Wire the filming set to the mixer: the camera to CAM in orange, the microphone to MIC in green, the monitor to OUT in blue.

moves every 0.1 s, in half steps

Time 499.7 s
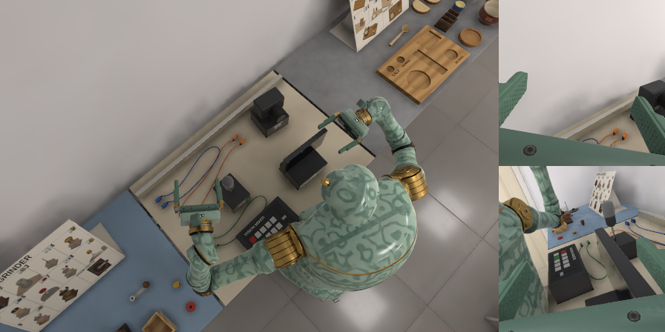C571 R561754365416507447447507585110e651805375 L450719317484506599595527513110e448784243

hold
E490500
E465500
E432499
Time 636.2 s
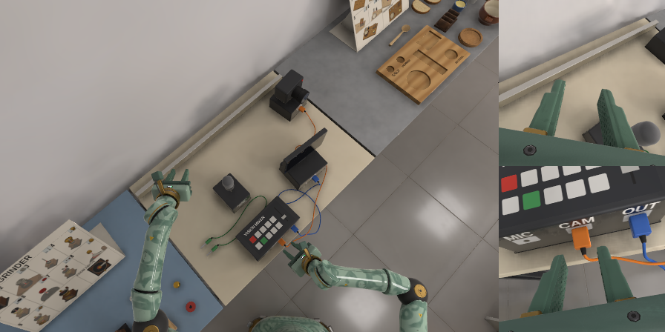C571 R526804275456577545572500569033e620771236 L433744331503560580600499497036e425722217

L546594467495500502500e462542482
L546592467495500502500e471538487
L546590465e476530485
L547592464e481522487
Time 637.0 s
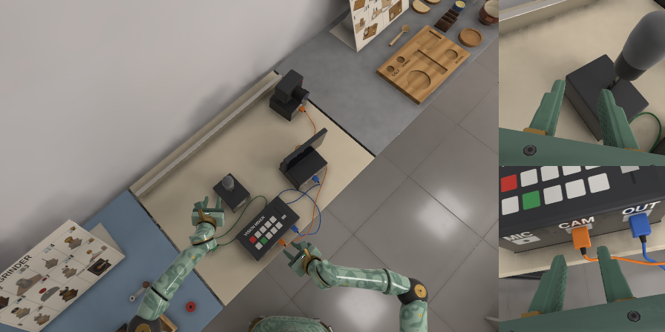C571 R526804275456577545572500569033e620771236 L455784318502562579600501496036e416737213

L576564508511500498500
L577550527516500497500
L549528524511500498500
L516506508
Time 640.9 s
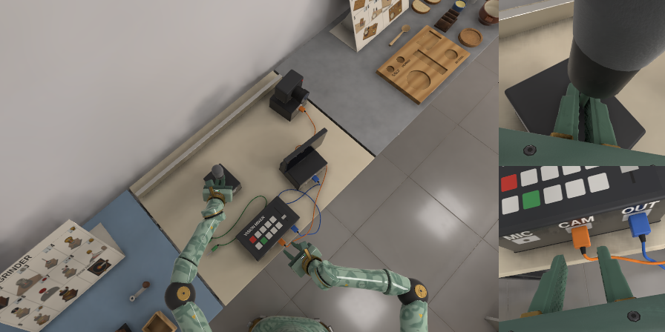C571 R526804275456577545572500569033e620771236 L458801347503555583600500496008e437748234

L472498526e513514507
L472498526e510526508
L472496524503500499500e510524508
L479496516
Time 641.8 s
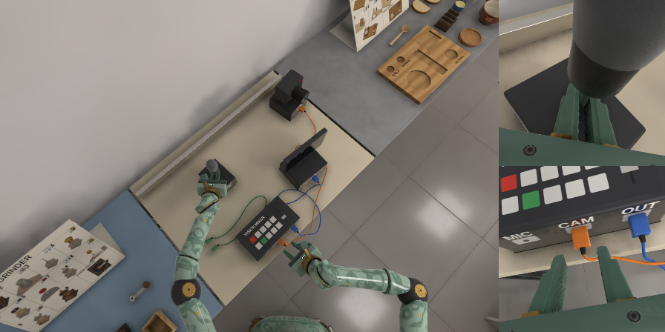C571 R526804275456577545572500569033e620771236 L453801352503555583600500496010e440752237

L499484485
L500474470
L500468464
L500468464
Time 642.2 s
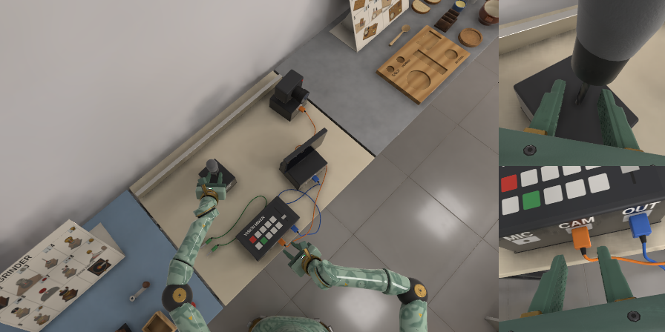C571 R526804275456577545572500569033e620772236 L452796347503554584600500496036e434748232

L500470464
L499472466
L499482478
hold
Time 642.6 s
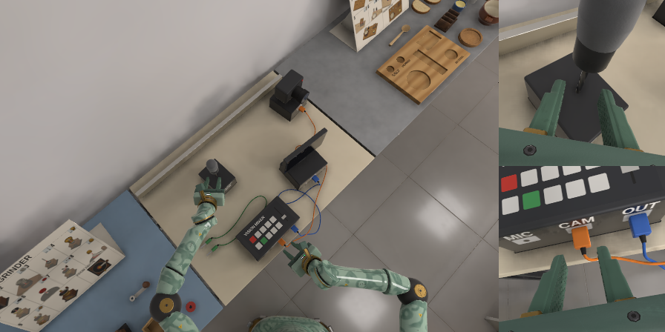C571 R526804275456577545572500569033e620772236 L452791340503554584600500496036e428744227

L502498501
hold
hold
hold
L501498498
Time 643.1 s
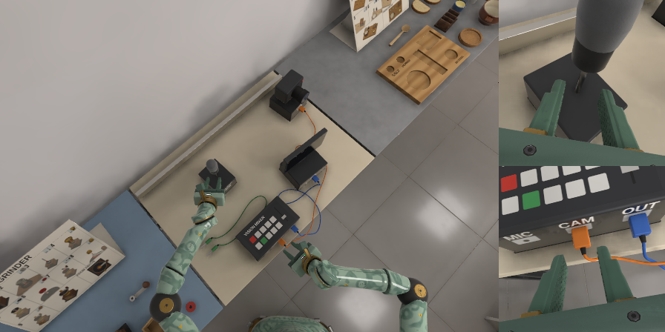C571 R526804275456577545572500569033e620772236 L452791341503554584600500496036e428744227

L501498496
hold
hold
hold
R500474500499500502495 L459486483497494503500
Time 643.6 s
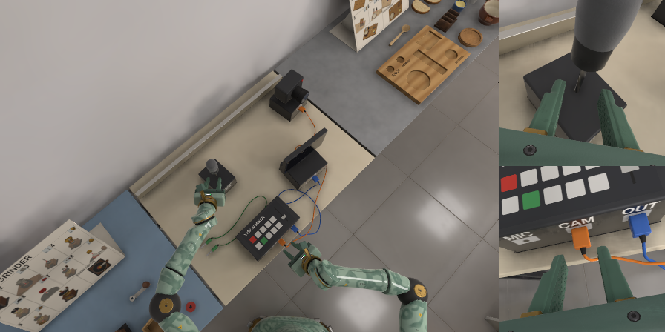C571 R526804275456577545572500569033e620772236 L452791340503554584600500496036e428744227

R500450500 L422470470494488504500
R499440497 L414450478496484505500
R499444497 L424434499498482506500
R503468499498500499500 L452418517501486503500
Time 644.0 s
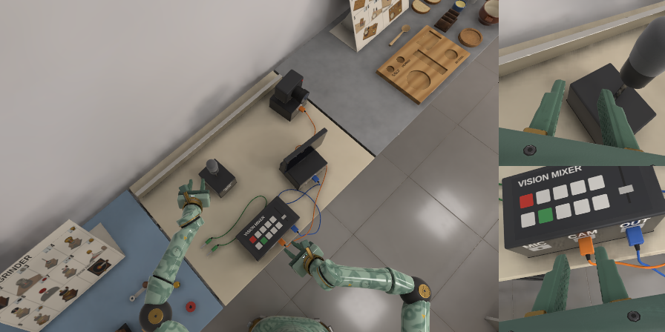C571 R525792275455577545572501569028e620765237 L435781337492556582600504507036e423740221

R503490499 L479406522504490501500e519464507
L512402519504498499500e523462512
L538404513503504497500e525466509
L553410506503510497500e523466508
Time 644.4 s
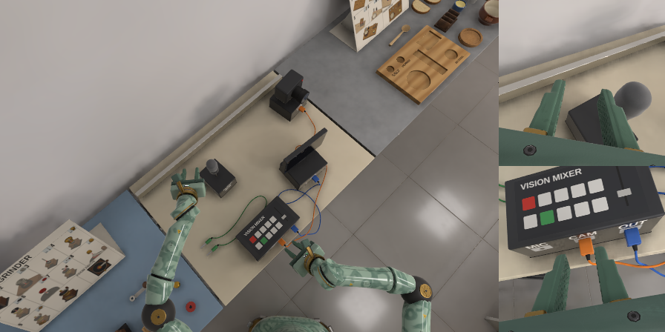C571 R526791275455578545572502569028e620764238 L436760341491554583600503509036e427733224

L563416501501514496500
L570418495499516496500
L565424489499516497500
L541454491500512500500
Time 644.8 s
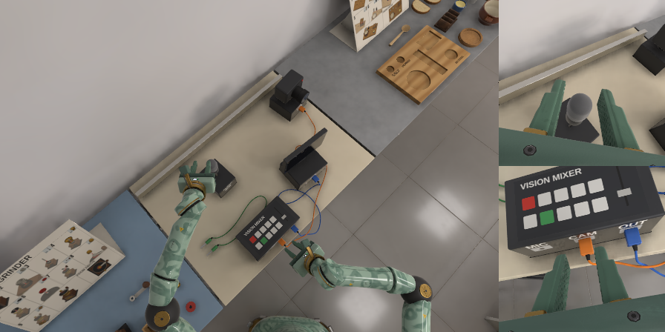C571 R526791275455578545572502569028e620764238 L449745341501554584600500499036e432726225

L512484496
R498500499
hold
hold
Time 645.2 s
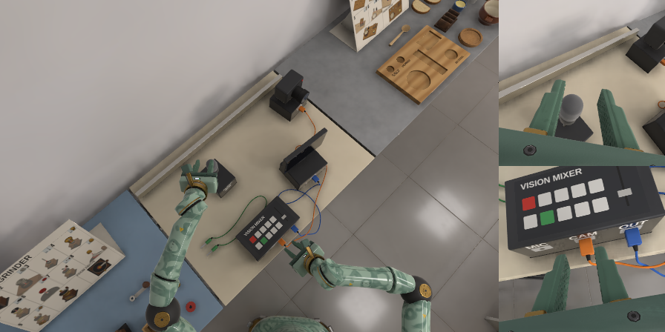C571 R526791275455578545572502569028e620764238 L452741340504554584600500495036e432726225

B501500503
B504501508
B506502513
L499500502 B509503518
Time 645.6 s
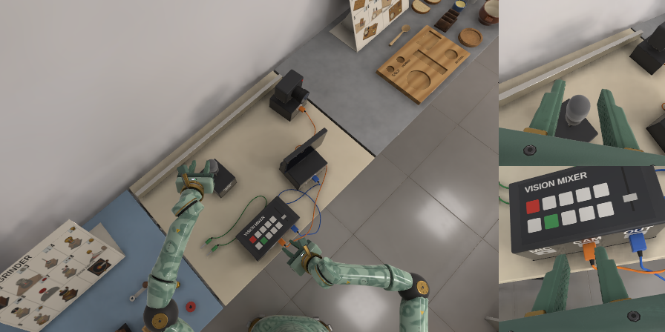C571 R522791276454578544570502571028e617764241 L447741339502554584600500498036e430726224

B511503523
B513504528
B516504532
B518505536
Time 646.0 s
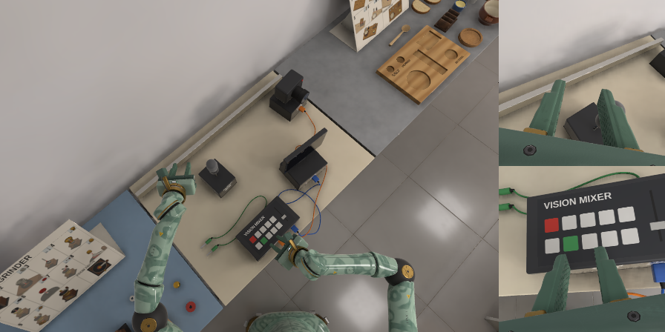C571 R510791280451578540564501577028e607764253 L430741337495554584600500506036e422726221

B519506539
B519506541
B520506542
B521506543
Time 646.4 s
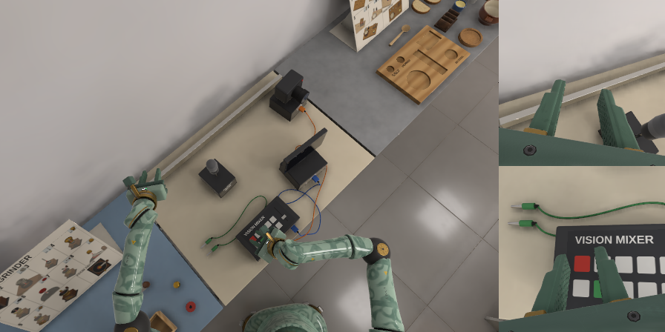C571 R490791284446578533554501584028e590764270 L404741331484554582598500518036e411726214

B521506544
B521506544
B521506542
B520506540
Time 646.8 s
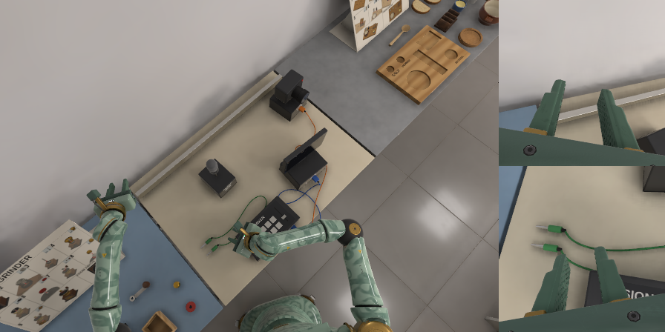C571 R469791286442578526542501591028e570764285 L377741321474554580595500531036e400726206

B518505538
B516505535
B515504531
B513503527
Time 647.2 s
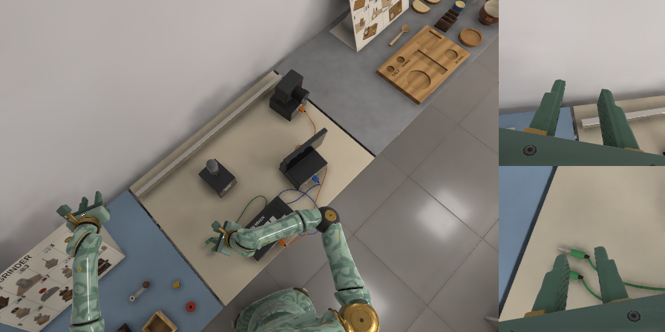C571 R452791285440578519532501595028e553764295 L357741310465554576591500541036e392726198

B511503522
B508503517
B506502512
B503501506
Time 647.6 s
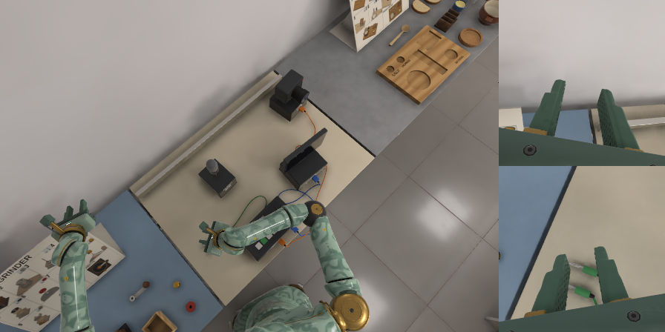C571 R443791284439578516527501596028e543764299 L347741303461554574589500546036e388726194

hold
hold
hold
hold
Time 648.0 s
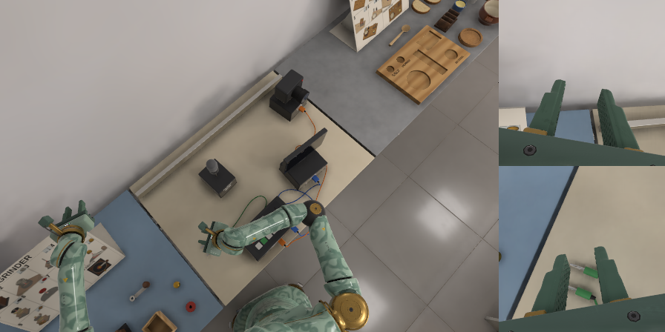C571 R443791284439578516527501596028e543764300 L347741303461554574588500547036e388726194

R501508502499486496500
R504516505496472493500
R504518507495468494500
R504520507496468495500
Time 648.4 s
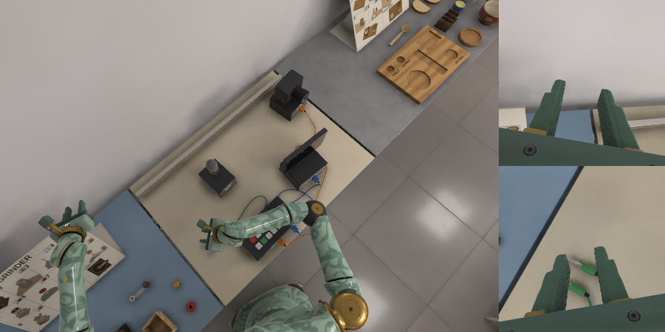C571 R443794285441580504511503599028e544765300 L347741303461554574588500547036e388726194

R505522506496466495500
R508522506497466497500
R511522507497466500500
R511524507496466501500
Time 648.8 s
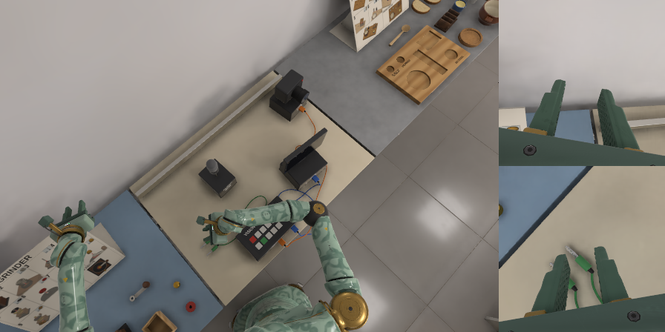C571 R444798287443582489488505599028e547768300 L347741303461554574588500547036e388726194

R511526507497466503500
R512526505497466505500
R512526505496468508500
R512526505498468510500
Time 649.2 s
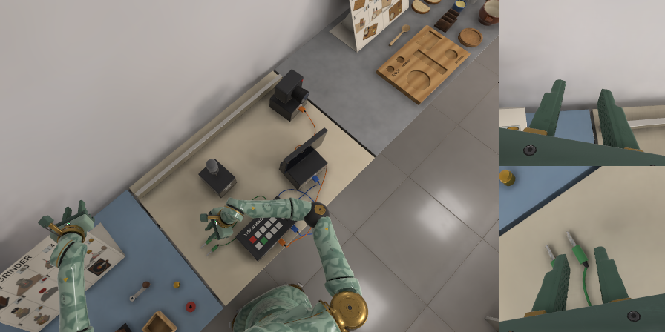C571 R447805288446579470460507591028e548772299 L347741303461554574588500547036e388726194

R513526503499468511500
R513526503497468513500
R515526503499470514500
R515524503499472514500
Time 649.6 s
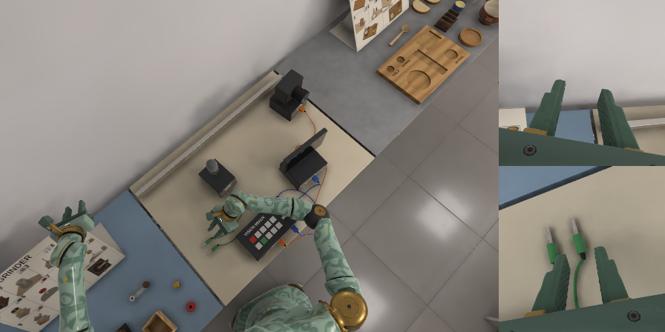C571 R450811289448573457439503579028e549776298 L347741303461554574588500547036e388726194

R511514501498482510500
hold
hold
hold
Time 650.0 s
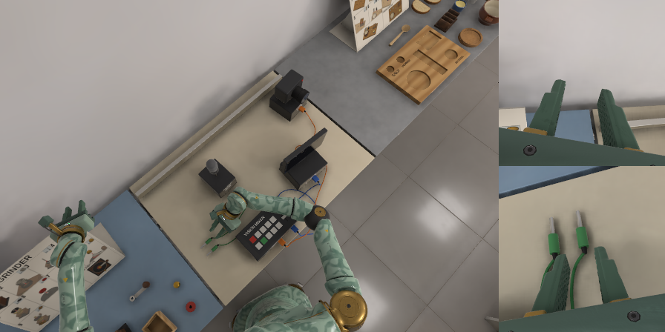C571 R451813290448571452433501574028e549778298 L347741303461554574588500547036e388726194

R485512489
R474526478502502499500
R474530475
R476526478
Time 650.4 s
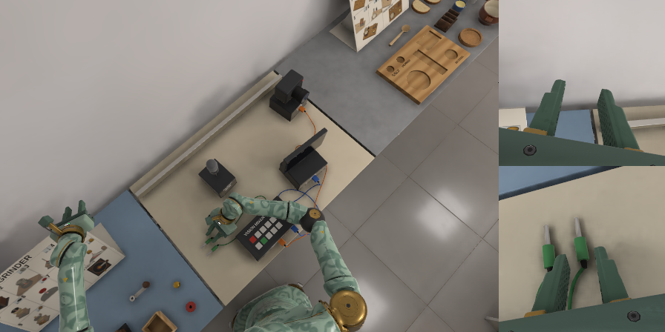C571 R446818285449571452433501574028e546780296 L346741303461554574588500547036e388726194

R483522483
R487516488
R494510492
R498506494
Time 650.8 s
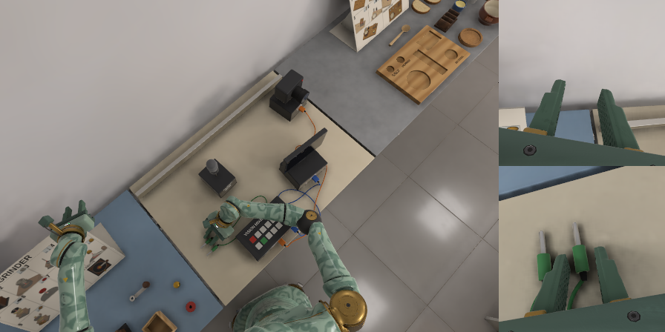C571 R443821284448571453433501575028e543782295 L347741303461554574588500547036e388726194

R499504496
hold
R499504496500498500472
hold
hold
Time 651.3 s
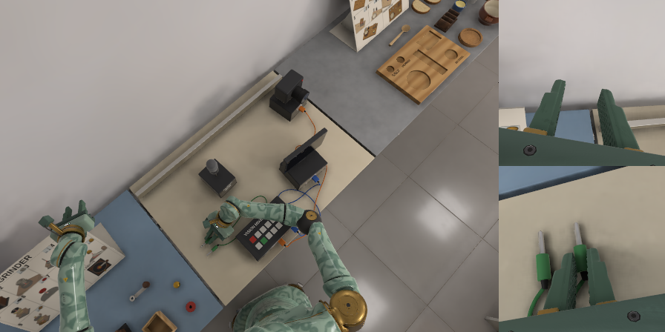C571 R443821284448571453433500574013e543782295 L347741303461554574588500547036e388726194

R500504494499500498500
hold
hold
R504460502 L535508526501506502530
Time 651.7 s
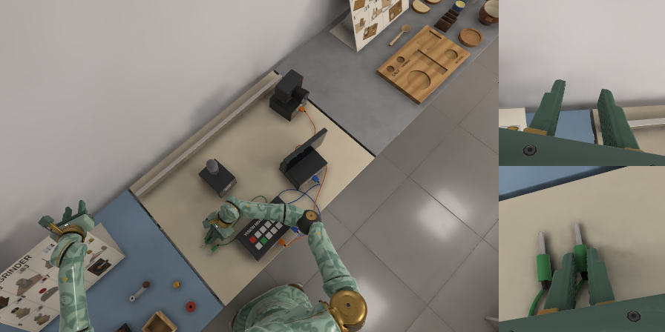C571 R443820283448571452433501574013e543782295 L347741304461554574589500546037e388726194

R508420506499502498500 L572518552501512502500
R510430518499514498500 L589522559503514503500
R511466525496528495500 L588524554504514502500e516496531
R510486528495534497500 L588526549504516502500
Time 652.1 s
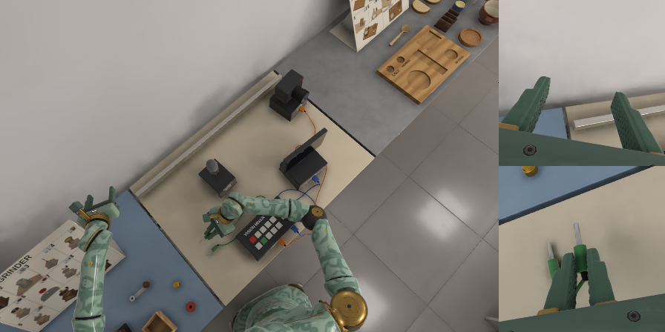C571 R445808288443572459445504583013e547776298 L366747317468552579593501536066e390726200

R512492529495536497500 L591524543504518502500
R514492530495536497500 L596526537503518500500
R514492530495536497500 L597528531503518500500
R514492530493536498500 L597528528503518500500e512504521
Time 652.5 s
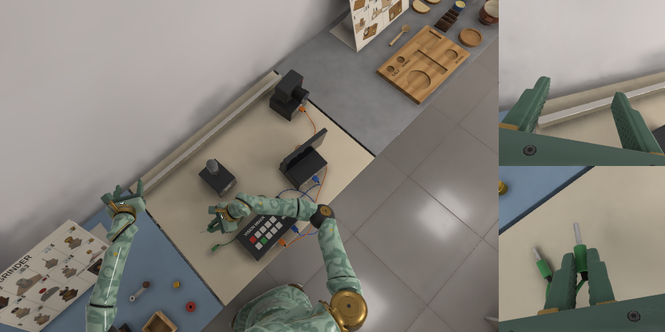C571 R448807294436571473470509595013e554777299 L387753325479550584597501524066e393727206

R517492530493536498500 L600528526503520500500e515500524
R520494530493536501500e531510497 L600528523502520499500
R519492529493536501500 L600526520504520499500
R522496529492536499500 L599530519504520499500
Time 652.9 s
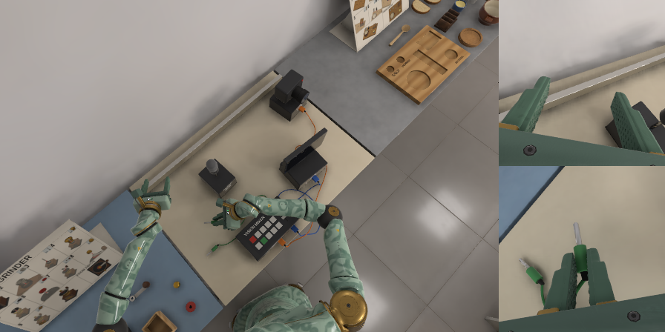C571 R452805301430570487497515599013e561779299 L409759331492548587600501509066e396728211

R524494532491534502500 L601528517503518500500
R526496531491534502500 L602530516503518500500
R529498531491536502500 L601530514504520499500
R530500532491536502500 L599530516504518499500
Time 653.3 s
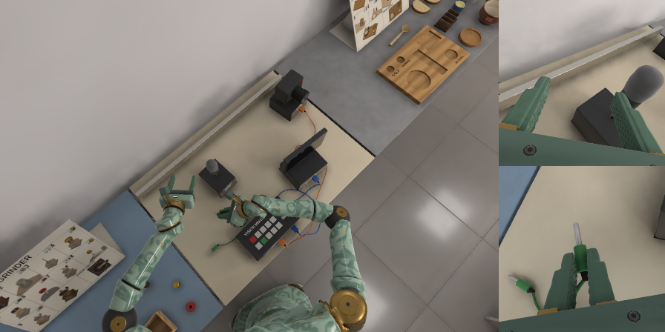C571 R458805308427569502523522595013e568780298 L431766335505546589600500495066e400732218

R531502534491534505500 L599530519504516499500
R537508537491534505500 L599530524506516500500
R541512539493536504500 L590530526506514500500
R543516542493536504500 L553518516504508499500
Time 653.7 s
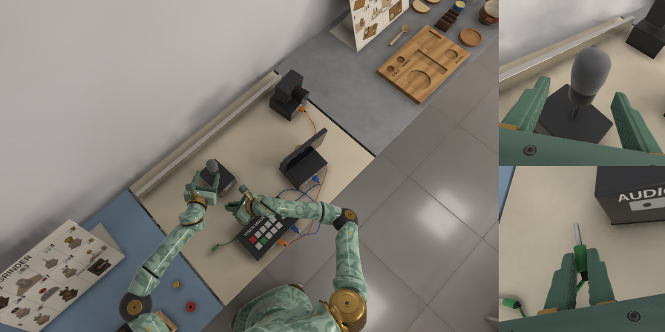C571 R466807317427567517546530584013e576783296 L451773341514543589599501484066e408739228

R544516546493536504500 L517504504
R544518549493536504500
R540518550495532504500
R524512532498520501500
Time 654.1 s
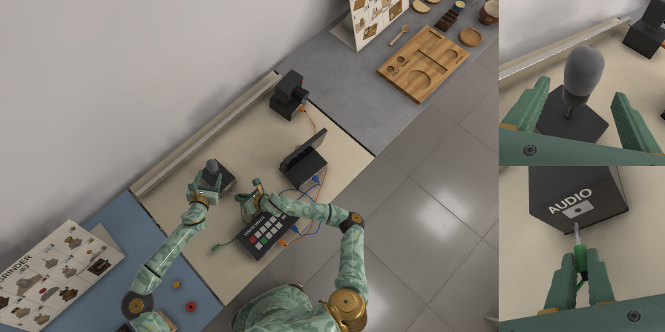C571 R475811328431566531564535568013e582786293 L452773341515542589599500484066e408740229

R508504509
hold
hold
R491496502498502501500 L501508517
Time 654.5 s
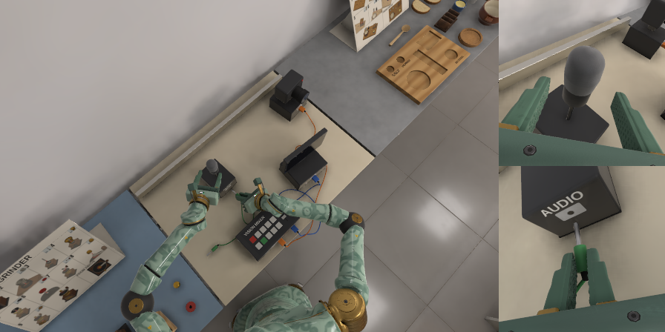C571 R475812328432566532565535567013e582786293 L452773341515542589599500484066e408740229

R482494507 L504518536
R485498510 L508524543
R492500506 L509522545
R494498505500500500500 L508516538
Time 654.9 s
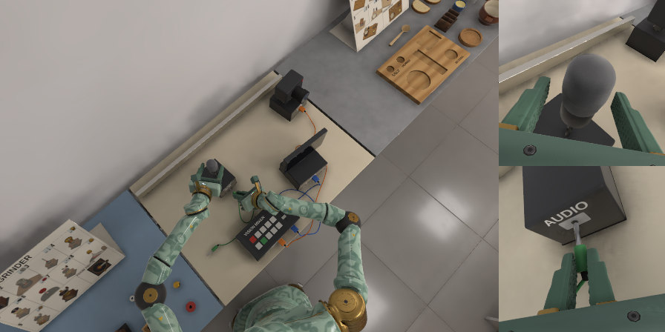C571 R472811330432566532566536566013e579786294 L453779351515543589599500484066e416743235

R494498505 L506510529
R495498504 L503504516
R495498504
L500498500
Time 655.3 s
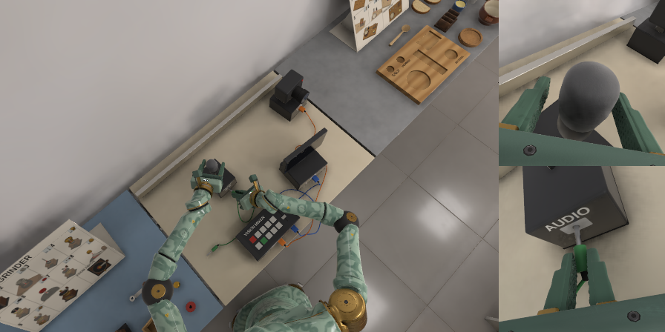C571 R471811331432566532566536566013e577786294 L453780354515543589599500484066e421744237

hold
hold
hold
L502498499500500500460
L502498499500500500460
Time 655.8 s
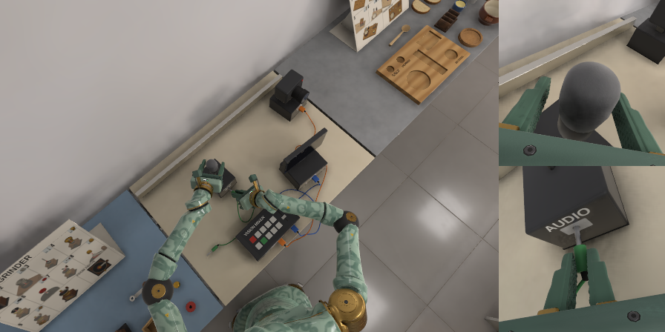C571 R471811331432566532566536566013e577786294 L453780354515543589599500484051e421744238

L502498499501500502460
L499498498501500502490
R497498503 L499500498500500500490
R489498509 L499504498500500500490
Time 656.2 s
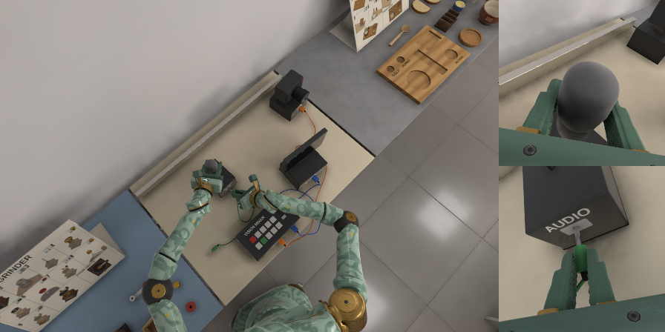C571 R471811331432566532566536566013e577786294 L454780354515542589599500484043e421744238

R484500516 L499506498
R481500518
R481500518
R481500521
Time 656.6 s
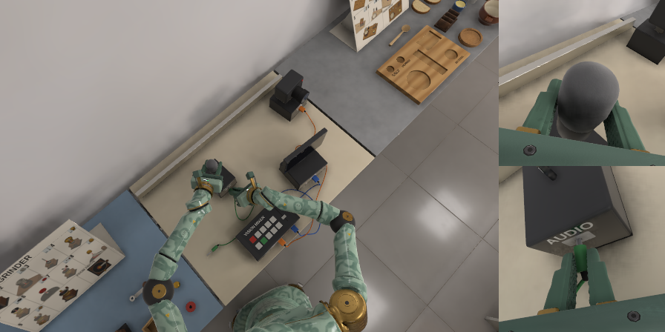C571 R468811334432566531565536566013e573786295 L454780354515542590599500484043e421745238

R483500520
R488500513
R494500508
R498500501
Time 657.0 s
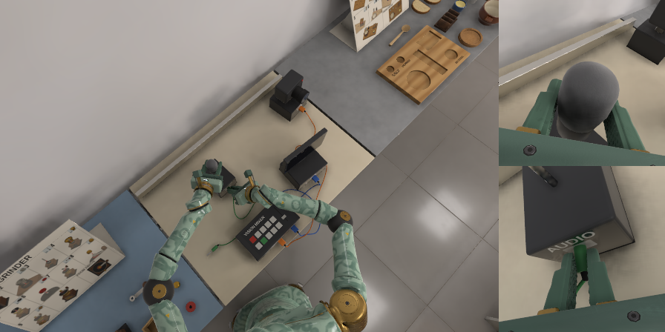C571 R466811336432566531565536567013e571785296 L454780354514542590599500484043e421745238

R502500499
R503500497
hold
R503498497 L499508498
hold
